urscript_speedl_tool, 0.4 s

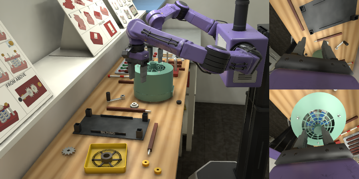R 93 489 1463, 0 100 0, -83 0 56, 49. L -2 472 1169, 0 100 0, -75 0 66, 55. Base. Camera 704, -1 41 91, 100 3 0

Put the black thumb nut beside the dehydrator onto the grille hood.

speedl(in_tool([0.068, -0.202, 0.040, -0.01, 0.00, -1.20]), a=5) # right
rq_move(131) # right
speedl(in_tool([0.000, 0.000, 0.000, 0.00, 0.00, 0.00]), a=5) # left
rq_move(106) # left
set_base([0.000, 0.000, 0.000])
